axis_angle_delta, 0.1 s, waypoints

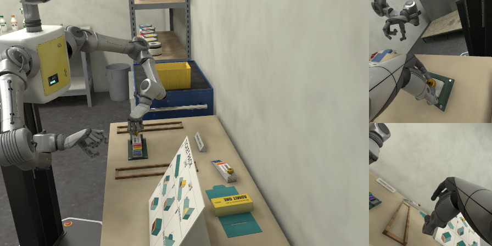R 382 -164 136, 76 18 -63, 58 26 77, 28, tips 15 20 122, 17 81 124, 7 47 80, -11 44 71. L 404 165 52, 0 0 -100, 32 95 -1, 10, tips 17 -33 122, 18 -69 124, 7 -48 68, -11 -46 60. Base. Camera 1031 -1451 856, -21 89 -40, 98 22 -2

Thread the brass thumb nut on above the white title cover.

right position: 0.0 0.0 0.0; gripper: 2.8; thumb: 0.0 0.0 0.0; middle: 0.0 0.0 -0.1; ring: 0.0 0.0 -0.1
left position: 0.0 -0.1 -0.1; rotation: 0.55 0.29 -0.78 0.4; gripper: 0.0; thumb: 0.1 -1.3 -0.4; index: 0.2 1.3 -0.5; middle: 0.0 0.0 0.0; ring: 0.0 0.1 0.1
base: 0.0 0.1 0.0
